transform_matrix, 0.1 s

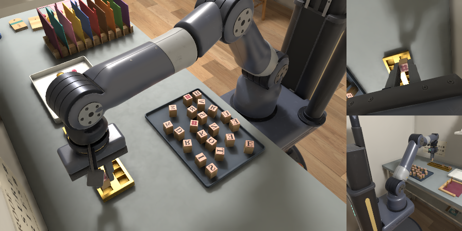R 644 89 863, 0 0 -100, 100 -1 0, 19. Base. Camera 706 423 1390, -39 -55 -74, -82 58 0
matrix: 0.007 1.000 0.000 0.644 1.000 -0.007 -0.003 0.089 -0.003 0.000 -1.000 0.863; gripper: 0.019
base: 0.000 0.000 0.000

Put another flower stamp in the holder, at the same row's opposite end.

matrix: 0.008 1.000 0.001 0.644 1.000 -0.008 -0.003 0.088 -0.003 0.001 -1.000 0.859; gripper: 0.015
